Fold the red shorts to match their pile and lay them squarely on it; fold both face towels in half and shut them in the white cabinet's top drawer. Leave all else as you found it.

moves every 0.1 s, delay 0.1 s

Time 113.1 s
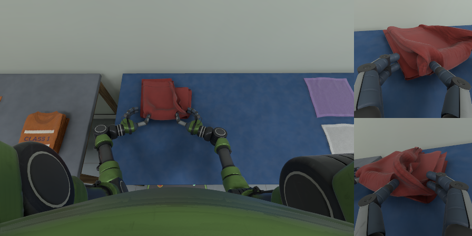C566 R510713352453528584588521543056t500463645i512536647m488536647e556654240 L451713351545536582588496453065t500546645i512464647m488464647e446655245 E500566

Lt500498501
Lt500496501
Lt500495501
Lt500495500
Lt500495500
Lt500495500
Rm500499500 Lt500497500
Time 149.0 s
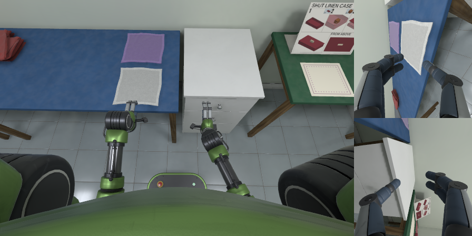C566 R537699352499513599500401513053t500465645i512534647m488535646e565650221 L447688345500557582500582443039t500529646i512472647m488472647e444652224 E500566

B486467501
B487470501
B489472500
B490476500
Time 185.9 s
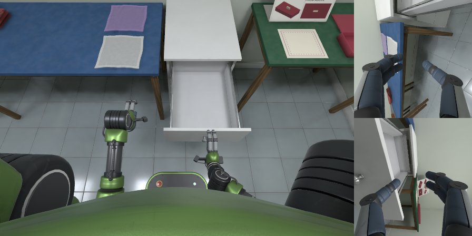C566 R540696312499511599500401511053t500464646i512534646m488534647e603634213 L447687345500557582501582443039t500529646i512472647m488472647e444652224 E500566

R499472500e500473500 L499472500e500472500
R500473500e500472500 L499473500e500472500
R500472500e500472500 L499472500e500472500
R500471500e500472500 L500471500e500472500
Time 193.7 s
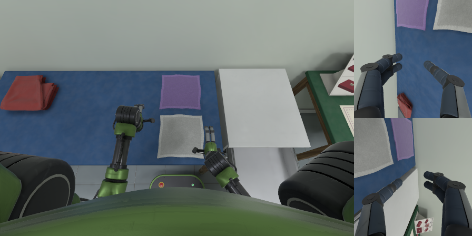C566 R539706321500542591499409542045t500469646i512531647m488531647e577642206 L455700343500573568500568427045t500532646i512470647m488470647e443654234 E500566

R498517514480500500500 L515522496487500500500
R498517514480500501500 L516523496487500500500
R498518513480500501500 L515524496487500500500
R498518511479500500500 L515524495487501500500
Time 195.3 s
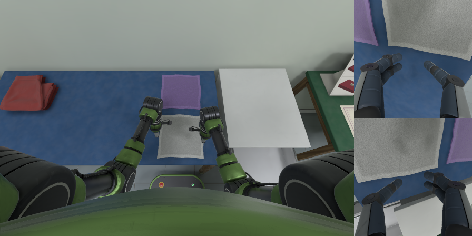C566 R537732331500595530500470595045t500469646i512531647m488531647e555655248 L473731336499598521499521402045t500532646i512470647m488470647e450653261 E500566

R499516502486500500500 L509517494491500500500
R499515502487500500500 L508516494492500499500
R499514501489500500500 L508515495493500499500
R499512501490500500500 L507514495493500500500
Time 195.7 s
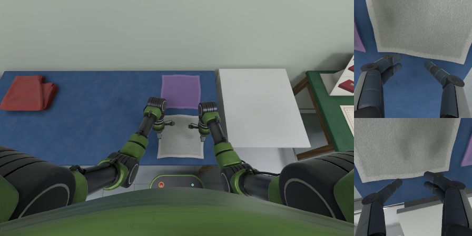C566 R536738332500599513501487599045t500469646i512531647m488531647e552653263 L476738334500600509499509400045t500532646i512470647m488470647e452652269 E500566

R499511500491500500500 L506511496494501500500
R499509500492500500500 L505509496495501500500
hold
hold
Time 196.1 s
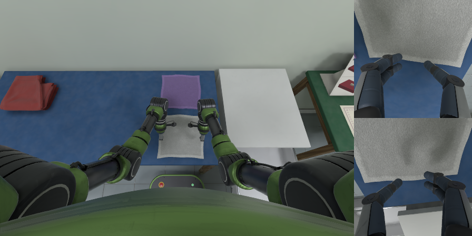C566 R536742332500600503501497600045t500469646i512531647m488531647e551652270 L478742333500600503498503400045t500532646i512470647m488470647e454650274 E500566

hold
hold
hold
hold
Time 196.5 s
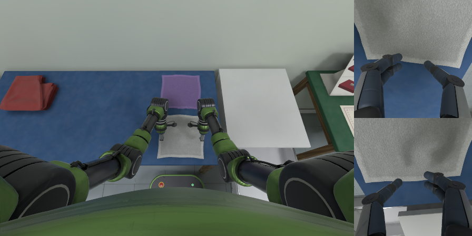C566 R536742332500600502501498600045t500469646i512531647m488531647e551651271 L479742333500600502498502400045t500532646i512470647m488470647e454650274 E500566

R500503500 L500503499
R500506500 L500506499
R501509499 L500510499
R501512499 L500513499499499500500
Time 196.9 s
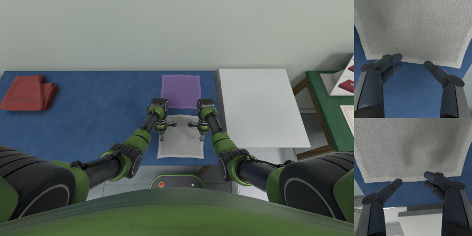C566 R536743332500600502501498600045t500469646i512531647m488531647e551651271 L479743333500600502498502400045t500532646i512470647m488470647e455650275 E500566

R500513499500501500500 L500514499
R500514499 L500514499
R500513499 L500512499
R500510499 L500510499
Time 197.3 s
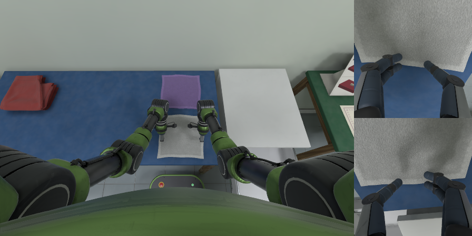C566 R536748332500600501502499600045t500469646i512531647m488531647e550650274 L479748333500600501499501400045t500532646i512470647m488470647e456648279 E500566

R500506499 L501506499
hold
L500501499
hold
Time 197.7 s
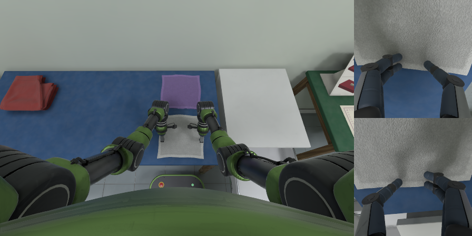C566 R536750332500600502502498600045t500469646i512531647m488531647e550650275 L479750333500600501499501400045t500532646i512470647m488470647e456648280 E500566

hold
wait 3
R500501499 L500500499
R500502499 L500501499
R500502499 L500502499
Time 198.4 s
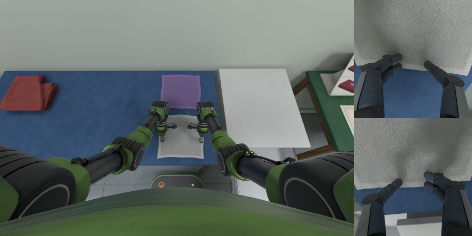C566 R536750332500600502502498600045t500469646i512531647m488531647e550650275 L479750333500600501499501400045t500532646i512470647m488470647e456648280 E500566

R500502499 L500503499
R499503499 L500503499
R499503500 L500503499
R500503500 L500502499
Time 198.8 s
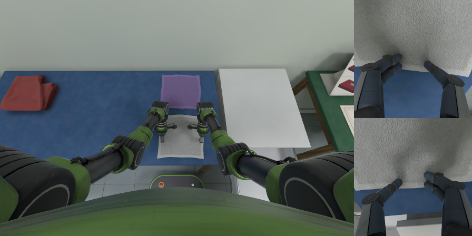C566 R536751332500600501502499600045t500469646i512531647m488531647e550650276 L479752333500600501499501400045t500532646i512470647m488470647e457647281 E500566

R500502500 L500502499
R500502499 L500503499
R500502499
R500502499 L500502499
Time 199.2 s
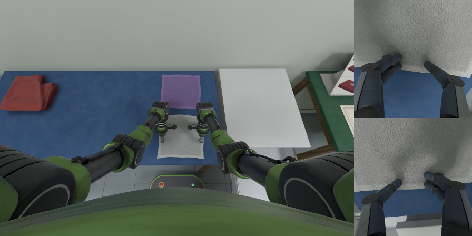C566 R536752332500600502502498600045t500469646i512530647m488530647e550649277 L479752333500600501499501400045t500532646i512470647m488470647e457647283 E500566

hold
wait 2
Rt500505500i500495500m500495500 Lt500495500i500505500m500505500
R500502499
L500502499
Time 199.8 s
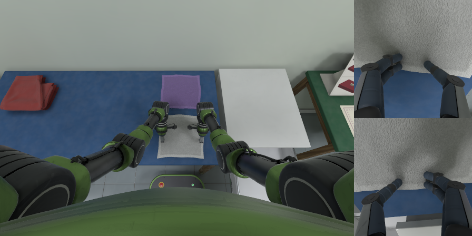C566 R536752333500600502502498600042t500470646i512528647m488529647e550649278 L479752333500600501499501400042t500530646i512472647m488472647e457647283 E500566

Rt500506500i500495500m500495500 Lt500495500i500505500m500505500
Ri500495500m500495500 Lt500494500i500505500m500505500
Rt500501500i500495500m500495500 Lt500497500i500505500m500505500
Ri500495500m500495500 Lt500500499i500505500m500505500
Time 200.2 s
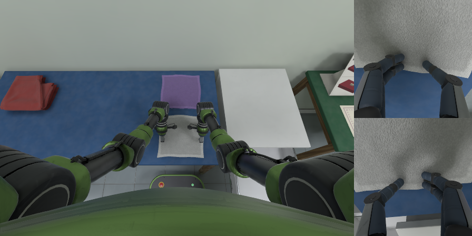C566 R536752333500600502502498600036t500472646i512525647m488526647e550649278 L479752333500600501499501400036t500528646i512475647m488475647e457646284 E500566

R500501499i500495500m500495500 Li500506500m500505500
Ri500495500m500494500 L499501498m500505500
R500502497i500494500m500494500 Li500506500m500505500
R500502497i500494500m500494500 L499502497t500500501i500506500m500506500
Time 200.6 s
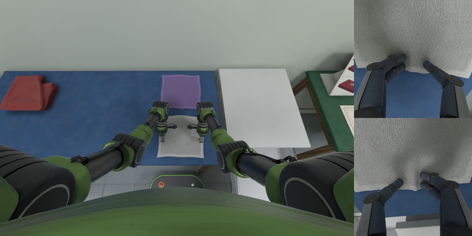C566 R536752333500600502502498600033t500471646i512521647m488521647e550649278 L479752333500600501499501400033t500529645i512479647m488479647e457647283 E500566

Ri500494500m500494500 Li500506500m500506500
Ri500494500m500494500 Lt500501500i500507499m500506499
Ri500493499m500493499 Li500507499m500506499
Ri500493499m500493499 Li500507500m500506500
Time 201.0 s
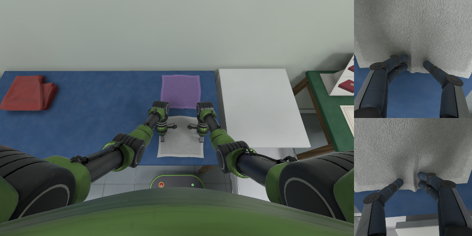C566 R536752333500600502502498600028t500471646i512516647m488516647e550649278 L479752334500600502499502400029t500530645i512484647m488483647e457646283 E500566

Ri500493499m500493499 Li500506499m500505500
Ri500494500m500494500 Li500506499m500505500
Ri500495500m500495500 Li500507499m500506499
Ri500494500m500495500 Lm500506500
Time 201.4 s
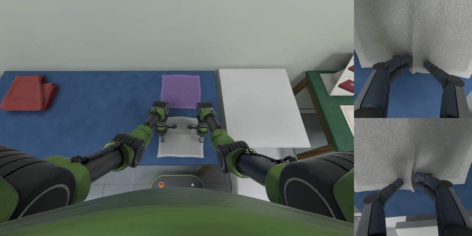C566 R536752333500600502502498600023t500471646i512511647m488511647e550649278 L479752334500600502499502400025t500530645i512489647m488487647e457646283 E500566

Ri500494500m500494500 Li500505500m500506500
Ri500493499m500494499 Li500506500m500505500
Ri500493499m500494499 Lm500507499
Ri500493499m500493499 Li500506499m500502499
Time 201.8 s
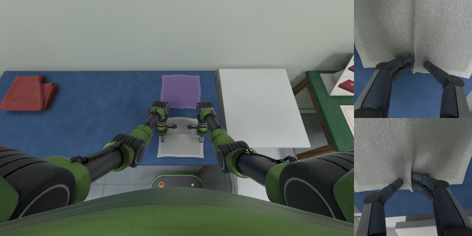C566 R536752333500600502502498600018t500471646i512506647m488506647e550649278 L479752334500600502499502400021t500531645i512493647m488491647e457646283 E500566

Li500507499
Rt500507498i500495498m500496498 Lt500494499i500506497m500505498
Rt500519494i500487493m500489494 Lt500483495i500513493m500514494
Rt500529488i500480488m500482489 Lt500473490i500519489m500521490
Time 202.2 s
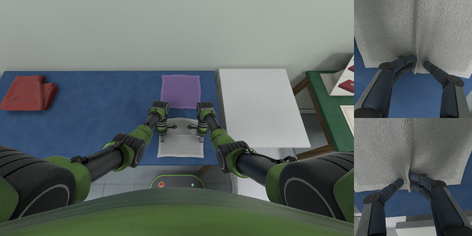C566 R536752332500600502502498600007t500476644i512500646m488501645e550649278 L479752333500600501499501400011t500526644i512499645m488496645e457646283 E500566

Rt500527488i500480488m500481489 Lt500473489i500519489m500520489
R500501499m500483490 L500501498i500517491m500516492
hold
R500501499 L500502499i500517491
Lm500515491
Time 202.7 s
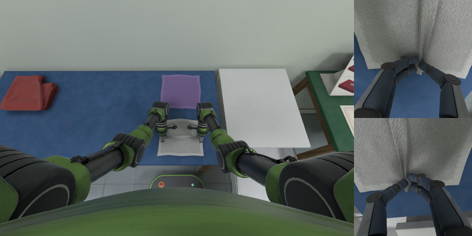C566 R536753332500600501502499600000t500481643i512498644m488497643e550649278 L479753333500600501499501400000t500520642i512503644m488503643e457646283 E500566

R500502499 Lt500478491i500517490
Lm500515491
hold
hold
L500502498
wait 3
R501502499
hold
hold
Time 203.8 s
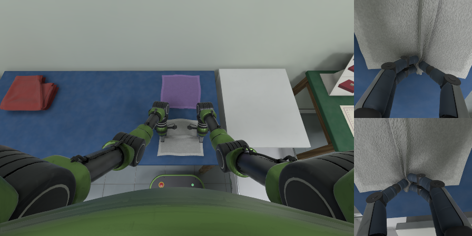C566 R536753333500600501502499600000t500481643i512498644m488497643e550649279 L479753333500600501499501400000t500520643i512503644m488503643e458646284 E500566

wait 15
R500498499 L500498499501500500500
R500495499501500500500 L500495498
R500491499502500500500 L500491498502500500500m500516491
R500487498503500501500 L499487498503500500500i500518490
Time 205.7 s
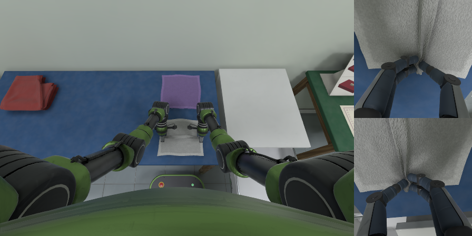C566 R536752332500600501502499600000t500481643i512498644m488497643e550649278 L479753333500600501499501400000t500520643i512503644m488503643e457647283 E500566

R500483498504499501500 L499483499504500500500
R501481498504499500500 L499481498504501500500
R501479499505499500500 L500479499505501500500t500477490
R500478500505500500500 L500478499505500500500
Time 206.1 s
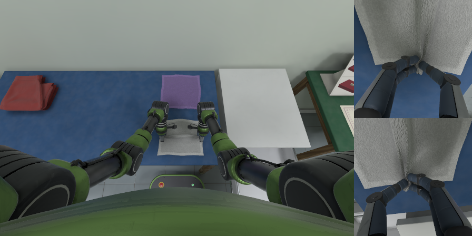C566 R536748332499600505501495600000t500482642i512498644m488497643e551651271 L479748333500600505499505400000t500520643i512503644m488503644e455649276 E500566

R500477499505500500500 L500476499505500500500
R500475500505500500500 L500475500505500500500
R500473499506500500500 L500473500506501500500i500518489
R500472500507500500500 L499473499507500500500
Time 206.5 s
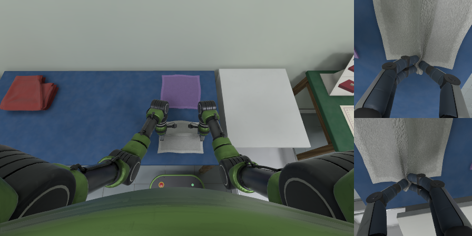C566 R536740333499599511501489599000t500482642i512498644m488497643e552653262 L479740333500599511499511401000t500520643i512503644m488503644e452652267 E500566

R500471500508500500500 L499472500508500500500m500517490
R501471500509500500500 L499471500509500500500
R501471501510500500500 L499471501510500500500
R501471502510500500500 L500471501510500500500
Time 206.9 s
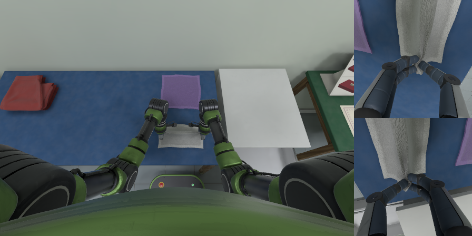C566 R536730333499598520501480598000t500482642i512498644m488497643e554654255 L479731334500598520499520402000t500520643i512503644m488503644e450654259 E500566

R501472502510500500500 L500471502510500500500
R500472503510500500500 L499472502510500500500
R500473503509500500500 L499472503509500500500
R500473504509500500500 L499474503509500500500
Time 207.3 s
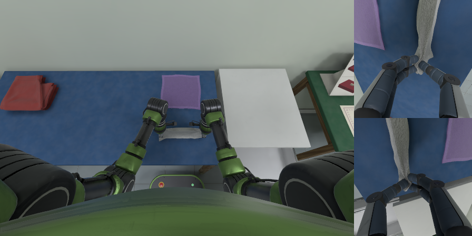C566 R536722334499596530501470596000t500482642i512498645m488497644e555655250 L479722335500596530499530404000t500520643i512503645m488503644e448654255 E500566

R501475504508500500500 L500475503508500500500
R501476504508500500500 L499477503508500500500i500519489
R501479503507500500500 L499478503507500500500
R500480503506500500500 L499480503506500500500
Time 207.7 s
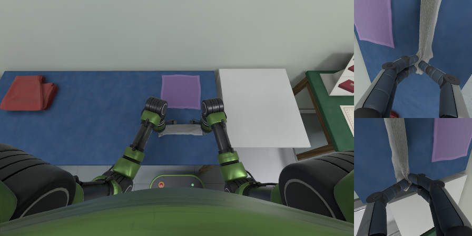C566 R537714336499592538502462592000t500482642i512498645m488497644e556655246 L479714336500592538499538408000t500519643i512503645m488503644e447655251 E500566

R500483503506500500500 L499483502505500500500t500477490
R500486502 L499487502505500500500
R501491501503500499500 L499491501
L500495500
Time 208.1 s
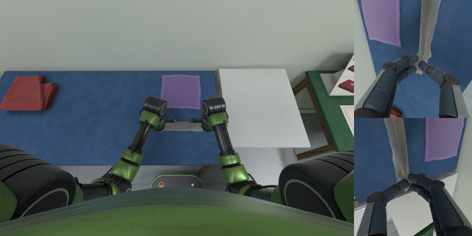C566 R537708338499590544502456590000t500482642i512498645m488497644e556655244 L479708338500590544499544410000t500519643i512503645m488503644e446655249 E500566

hold
hold
hold
hold
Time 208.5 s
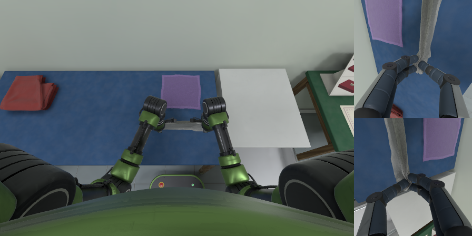C566 R537707338500589545501455589000t500482642i512498645m488497644e556655244 L479707338500589545499545411000t500519643i512503645m488503644e446655248 E500566

R500500498
hold
hold
R500500499
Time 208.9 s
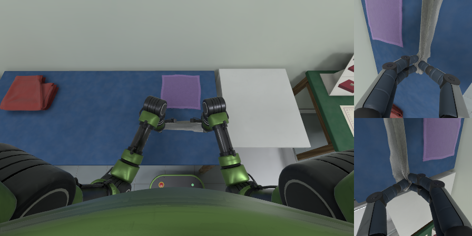C566 R537707338500589545501455589000t500482642i512498645m488497644e556655244 L479707338500589545499545411000t500519643i512503645m488503644e446655248 E500566

hold
hold
hold
hold
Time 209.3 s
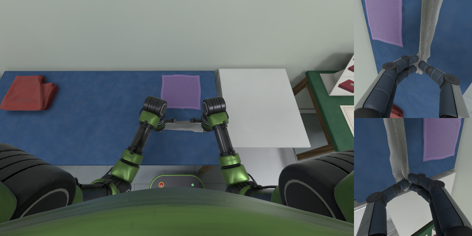C566 R537707338500589545501455589000t500482642i512498645m488497644e556655244 L479707338500589545499545411000t500519643i512503645m488503644e446655248 E500566

hold
hold
hold
B495496500
